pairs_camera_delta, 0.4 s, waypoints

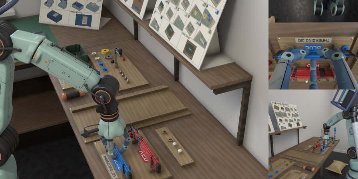R -64 211 1347, 9 83 55, 14 -56 82, 25, tips 0 -20 147, 18 10 147, -19 11 147. Base. Camera 952, -4 -85 -53

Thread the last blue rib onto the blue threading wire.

position x=+0 y=-6 z=-4 grip=-1 thumb thumb_x=+0 thumb_y=+0 thumb_z=+0 index index_x=+1 index_y=+1 index_z=+0 middle middle_x=+1 middle_y=+0 middle_z=+0 | base forward=+0 left=+0 turn_left=+0.0
